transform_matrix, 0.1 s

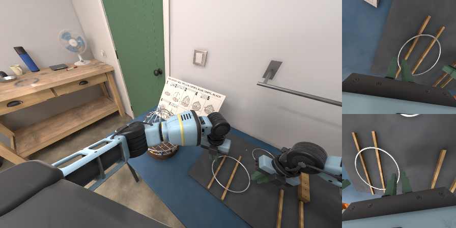R 456 -257 69, 3 18 -98, -18 -97 -18, 14. L 494 -79 77, -3 -17 -99, -19 -97 17, 13. Base. Head 18 40. Camera 163 26 583, 73 24 -64, 31 -95 0
right matrix: 0.982 -0.185 0.028 0.456 -0.187 -0.966 0.178 -0.257 -0.006 -0.181 -0.984 0.069; gripper: 0.014
left matrix: 0.982 -0.187 -0.032 0.494 -0.189 -0.967 -0.169 -0.079 0.000 0.172 -0.985 0.077; gripper: 0.013
base: 0.000 0.000 0.000
head: 0.315 0.699

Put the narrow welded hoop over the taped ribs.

right matrix: 0.982 -0.185 0.028 0.457 -0.187 -0.966 0.179 -0.256 -0.006 -0.181 -0.984 0.061
left matrix: 0.982 -0.187 -0.032 0.494 -0.189 -0.967 -0.168 -0.080 0.000 0.171 -0.985 0.068
head: 0.316 0.699
